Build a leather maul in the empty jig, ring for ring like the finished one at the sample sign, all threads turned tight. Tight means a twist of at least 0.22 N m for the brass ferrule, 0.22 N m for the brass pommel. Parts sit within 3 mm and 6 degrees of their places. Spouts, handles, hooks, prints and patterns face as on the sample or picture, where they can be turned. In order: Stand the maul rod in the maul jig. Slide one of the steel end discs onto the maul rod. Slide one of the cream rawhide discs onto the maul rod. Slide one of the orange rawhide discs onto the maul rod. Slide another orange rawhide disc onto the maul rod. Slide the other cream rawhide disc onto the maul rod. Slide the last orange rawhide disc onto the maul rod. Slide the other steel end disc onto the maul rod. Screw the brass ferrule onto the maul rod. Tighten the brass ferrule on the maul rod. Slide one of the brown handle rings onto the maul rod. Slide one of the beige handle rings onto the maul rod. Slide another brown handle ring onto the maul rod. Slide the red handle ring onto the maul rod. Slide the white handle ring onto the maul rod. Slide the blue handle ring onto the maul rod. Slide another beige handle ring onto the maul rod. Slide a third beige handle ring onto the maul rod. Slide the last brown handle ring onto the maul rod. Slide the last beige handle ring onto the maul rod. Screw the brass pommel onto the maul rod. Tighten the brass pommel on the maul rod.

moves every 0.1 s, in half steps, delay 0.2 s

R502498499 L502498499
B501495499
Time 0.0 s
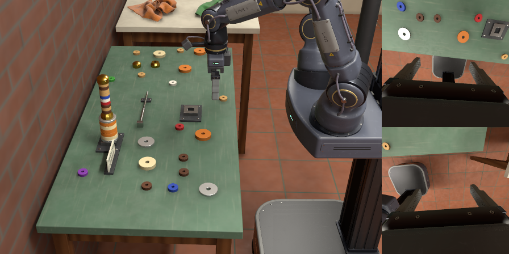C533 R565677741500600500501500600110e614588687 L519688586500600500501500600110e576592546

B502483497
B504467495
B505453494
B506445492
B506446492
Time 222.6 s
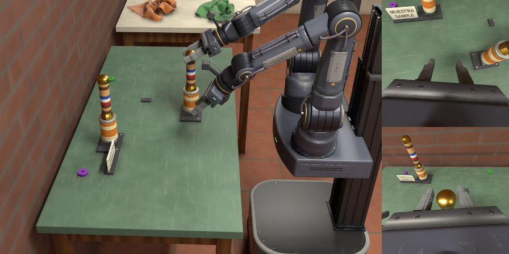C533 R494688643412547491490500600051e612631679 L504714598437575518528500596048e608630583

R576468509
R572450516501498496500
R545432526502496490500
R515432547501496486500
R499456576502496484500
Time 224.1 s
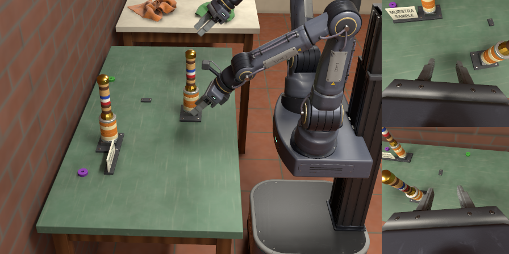C533 R507685688430570487481499598051e609648744 L504714599437575518528500596048e608630583

R504544499
R504518499
hold
hold
hold
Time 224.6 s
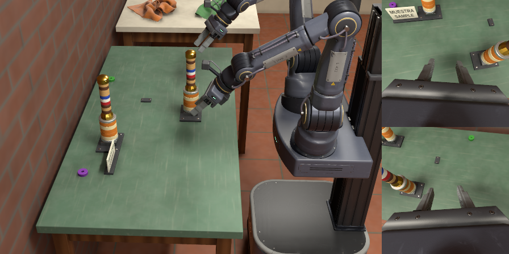C533 R507701690436575487479499598051e608647743 L504714599437575518528500596048e608630583

hold
hold
hold
hold
hold
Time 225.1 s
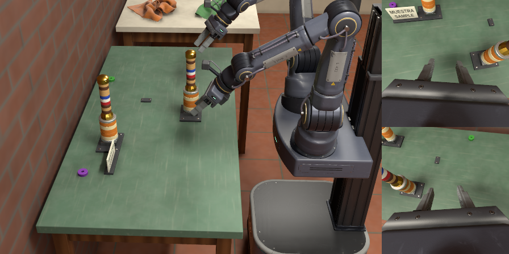C533 R507701690436575487479499598051e608647743 L504714599437575518528500596048e608630583

hold
hold
hold
hold
hold
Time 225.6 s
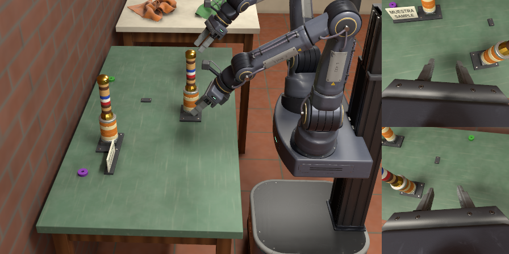C533 R507701690436575487479499598051e608647743 L504714599437575518528500596048e608630583

done
